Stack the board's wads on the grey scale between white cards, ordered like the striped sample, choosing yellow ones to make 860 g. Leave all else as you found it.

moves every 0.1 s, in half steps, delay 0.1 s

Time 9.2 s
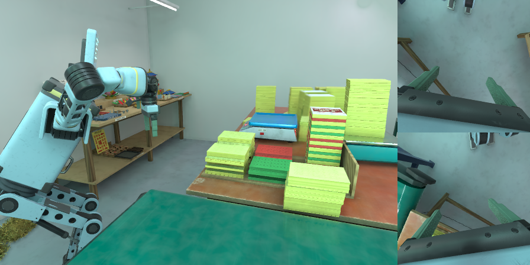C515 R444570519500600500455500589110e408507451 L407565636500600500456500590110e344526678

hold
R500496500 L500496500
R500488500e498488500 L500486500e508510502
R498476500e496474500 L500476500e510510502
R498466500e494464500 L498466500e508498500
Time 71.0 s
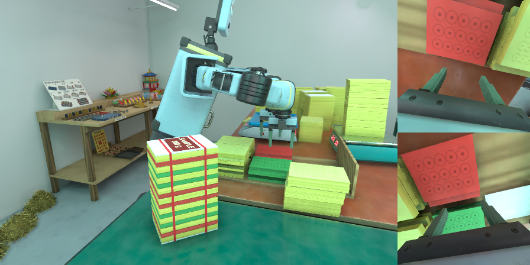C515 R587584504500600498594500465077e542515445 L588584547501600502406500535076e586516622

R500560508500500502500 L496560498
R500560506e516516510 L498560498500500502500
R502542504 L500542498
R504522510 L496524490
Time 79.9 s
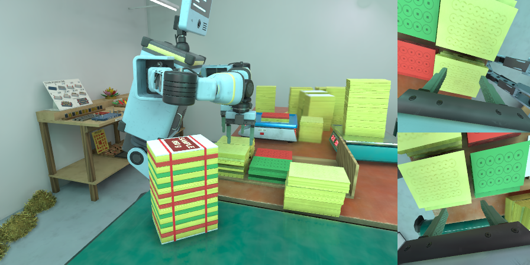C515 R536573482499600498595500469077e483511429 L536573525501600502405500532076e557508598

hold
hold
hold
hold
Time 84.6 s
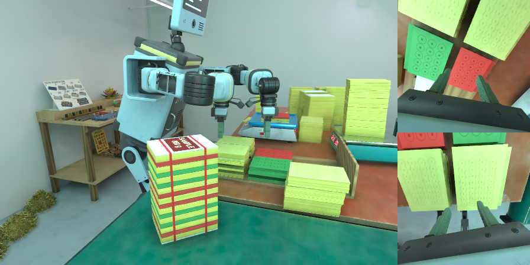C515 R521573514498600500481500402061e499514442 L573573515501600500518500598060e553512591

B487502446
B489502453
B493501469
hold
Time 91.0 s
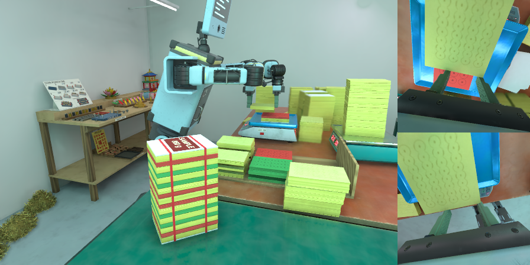C515 R579563637497600501467500405061e566511560 L621562635503600499532500595060e591505706

B503507504
hold
hold
hold
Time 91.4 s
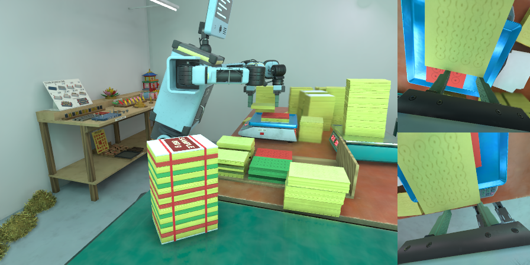C515 R580563640497600501468500405061e569511564 L622562638503600499531500595060e592505710

hold
hold
hold
hold
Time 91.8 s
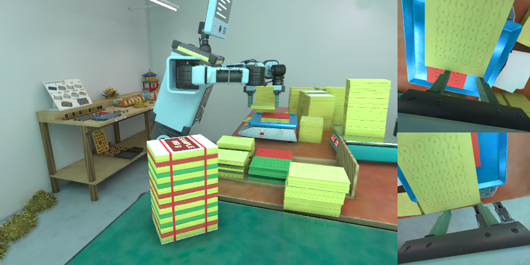C515 R580563640497600501468500405061e569511564 L622562638503600499532500595060e592505710

hold
R532500481500502498500 L520502480500502502500
R561504461 L549506461
R573512452500502498500 L561514451
R571520453 L559522453502502502500
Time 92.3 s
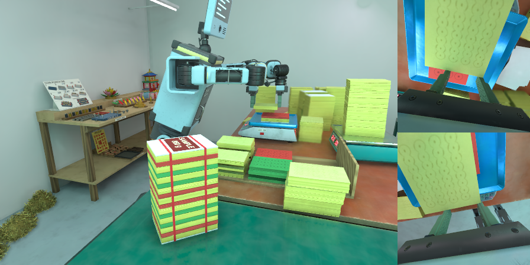C515 R585563636497600501468500405061e569512561 L627563634503600499532500595060e594506704

R555528465 L543530465
R536534477500502498500 L524536479500502500500
R520530488 L508534490
R510524496 L500528496
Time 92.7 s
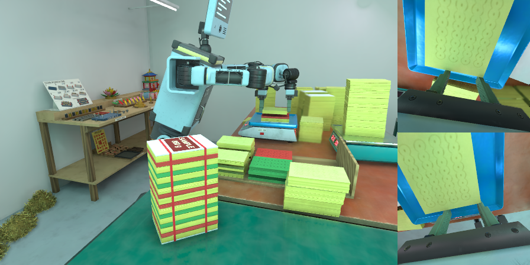C515 R596569629497600501467500405061e569515557 L638569626502600500533500594060e596509692

R498512500498502496500 L504514496
R488504504 L514506492
R480500506 L522502492
R478496506500498500500 L522496492
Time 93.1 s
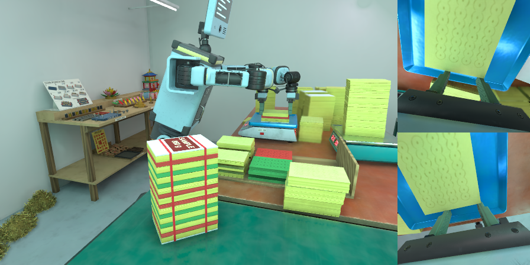C515 R595573629498600501466500406061e569516557 L640573625502600500533500594060e596511690

R486474494500490500500 L512474500500492500500
R496452478500482500500 L504450508500480500500
R501446458500474500500 L498446508500472500500
R501454444500468502503 L494456502500468500503
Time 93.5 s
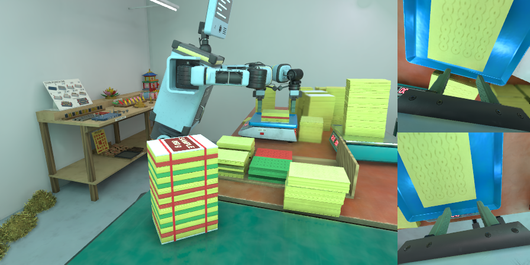C515 R593567627499600500473500404061e569513554 L643567625502600500527500596060e597509688

R505466434500466502500 L492464496500466500500
R507472428500464500500 L490470490500464500503
R508478424500464500500 L488480486500464500500
R510484424500464502500 L486486482500466500500
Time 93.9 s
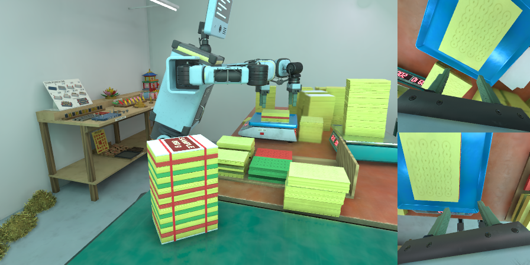C515 R593559615498600500495500400064e567509542 L641559625502600500504500600064e596505688

R514490424500466502500 L482490478500466502500
R516494422498466500503 L481494474500464502500
R516498422498464500500 L479498472500464500503e500490482
R516500422500464500503 L479500470500464500500
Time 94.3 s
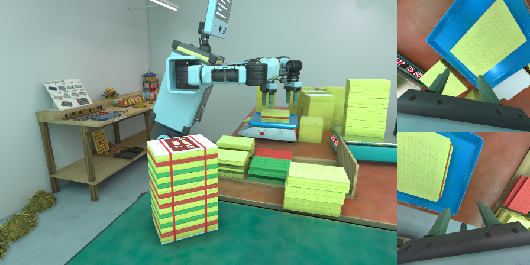C515 R596556596498600500526500403064e562508528 L637556620501600501474500597064e596503685

R518504422500464500500 L477502468500464500500
R520508424500464500500 L475506465500466500500
R522510426498466500500 L475510463500466500500
R523510428498466500500 L473512461500466500503
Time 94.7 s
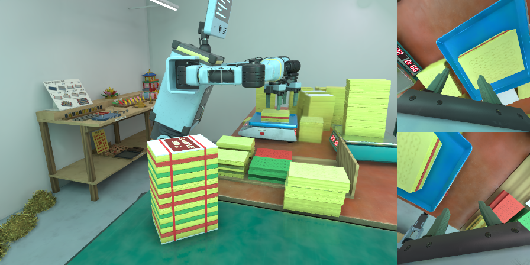C515 R600557579499600500551500414067e556509517 L632557613502600501449500586067e596502681

R523512430500464502503 L471514459500464500500
R525514433500464500500 L469514457500464500500
R525518433500464500500 L469518455500464500500
R525520435500464500500 L469520455500466500500
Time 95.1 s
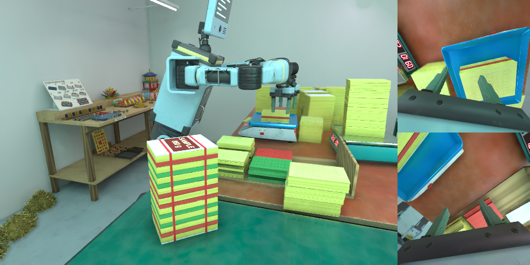C515 R605560564499600499572500431070e552510510 L626560604502600502428500569070e596503674

R525524439500464500500 L469524453500466500500
R527524443498464500503 L469524451500464500503
R527526447498464500500 L469526451500464500500
R525530451500466500500 L469530451498466500500
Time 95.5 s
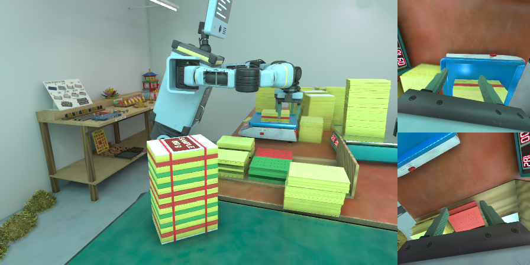C515 R610565550499600499588500453073e549512506 L619565594501600502412500547073e595506666

R525534455500466500500 L469534451498466500500
R527536459500464500500 L471536453500464500500
R527540467500464498500 L471540455500464500500
R525546473500464498503 L471546457500466500503
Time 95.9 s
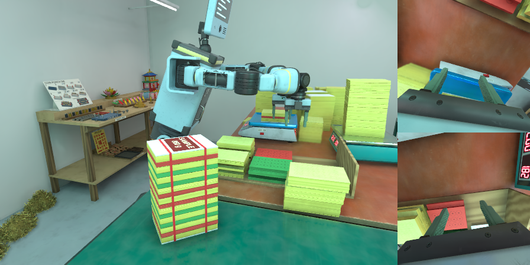C515 R616572539499600499598501478073e548515506 L612572583501600502402500522073e592510656

R524550483500464500500 L473550465500466500500
R522552490498468500500 L477552474500468500500
R514534498498480500500 L486534486500480500500
L494510494
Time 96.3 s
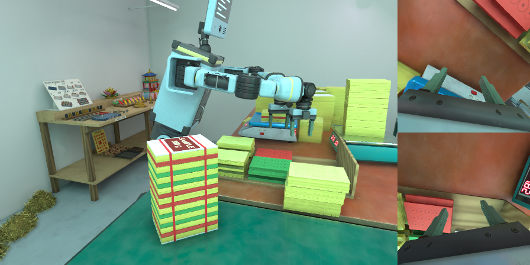C515 R621581535500600499600500502076e550520509 L607581576500600502400500498076e588517648

hold
hold
hold
R500502500
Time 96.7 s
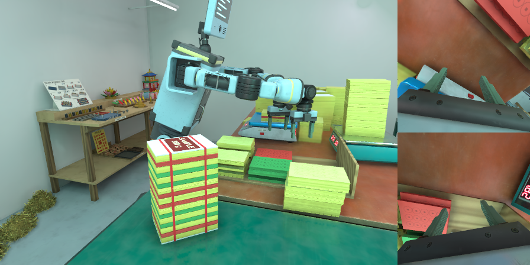C515 R622584535500600498600500507076e551520510 L605584574500600502400500493076e588517647

hold
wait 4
L502500502
R500500502
hold
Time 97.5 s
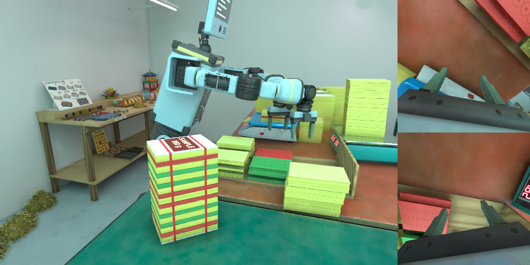C515 R622584535500600498600500507076e550521510 L606584574500600502400500493076e588517647

hold
hold
B501499496
B502495485
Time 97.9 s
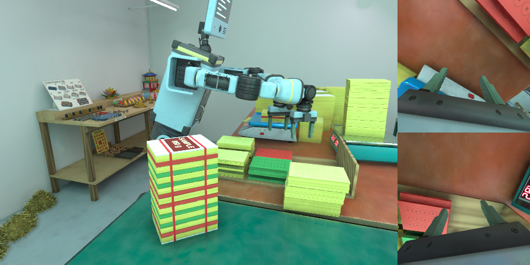C515 R622584535500600498600500507076e551521510 L606584574500600502400500493076e588517647

B504488469
B506482454
B508477442
R500500496 B509474434
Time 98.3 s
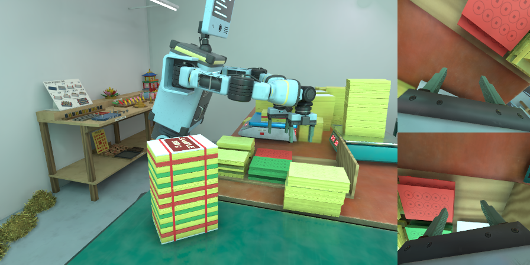C515 R612584515500600498600500496076e541521500 L600584556500600502400500504076e590517634

B509473432
B508475434
B508477440
L500500502 B507481450
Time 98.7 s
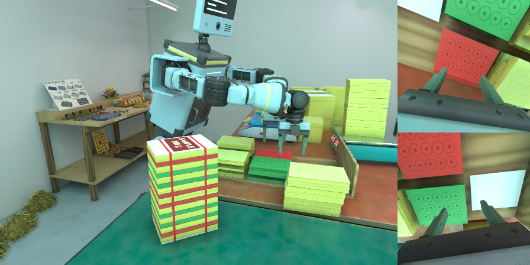C515 R588584479500600498597500476076e515520479 L584584522501600503403500524076e590517600

B505486464
B502493480
hold
hold
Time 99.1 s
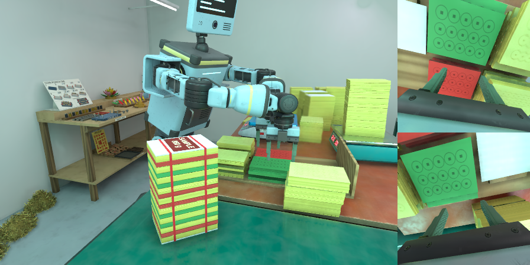C515 R574584465500600498594500467076e499521470 L575585507501600503406500533076e587517582

hold
hold
hold
hold
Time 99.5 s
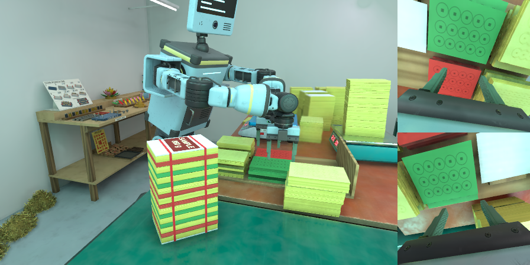C515 R575584466499600498594500467076e499521471 L575584508501600502406500533076e587517582

hold
hold
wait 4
L498500500
hold
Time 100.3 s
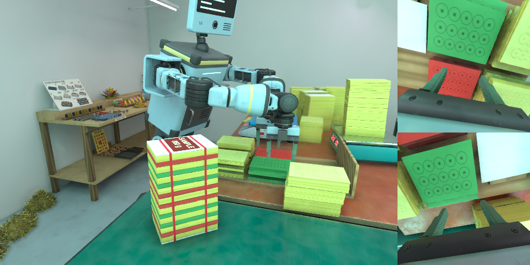C515 R575584466499600498594500467076e499520471 L575584508501600502406500533076e587517582

hold
hold
R492532500500502500500 L494530494500502500500
R484562498500504500500 L490558490500504500500
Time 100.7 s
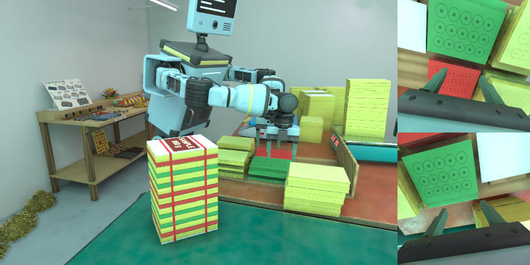C515 R575584466500600498594500467076e499520471 L575585508501600502406500533076e587517582

R486566498 L490562492
R498544500 L496544494
R506524512 L496524490
R508508520 L494508484
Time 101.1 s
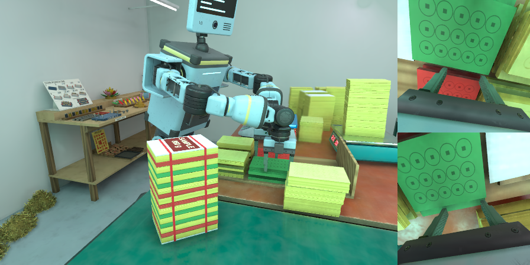C515 R572597466499600498594500465076e498526471 L573597506501600503406500535076e583524580

R506500516 L492500482
R506500516 L492500484
R506500518
R506496518 L496494492496502502500
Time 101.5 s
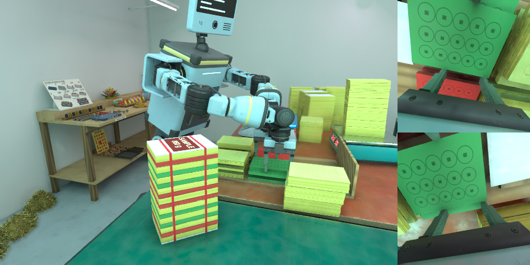C515 R573597467499600497594500465076e499527472 L572597504501600504406500534076e579525577

R506480520504504498500 L500478498496506502500
R505462526504510498500 L508460508496510502500
R509448548504514498500 L519446532498516502500
R517440572502518498500 L531440559498520502500
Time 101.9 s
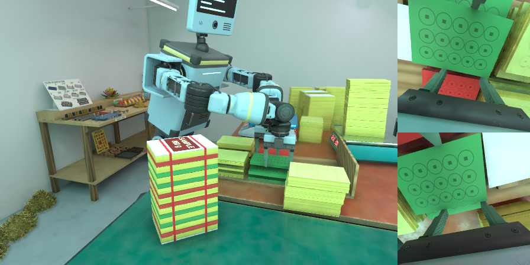C515 R574592471499600497592500461076e499525471 L574592506501600503408500539076e582522579

R522438586502520500500 L539440573498520502500
R524442595502520500500 L538440579498520502500
R524444597502518498500 L538442583498520502500
R524446597504516498500 L538444583498518502500
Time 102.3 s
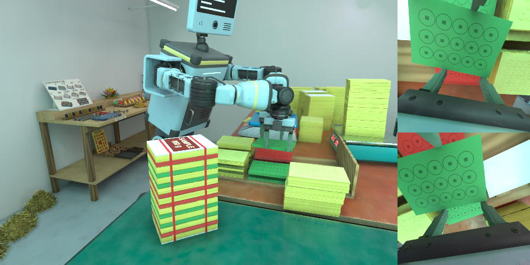C515 R577581486498600497587500450076e503520473 L582581521502600502413500550076e599514593

R526446597504516498500 L538446583500516502500
R528448599502516500500 L538446585500516500500
R528448601502514500500 L538446585500516500500
R528448599502512498500 L538446585498514502500
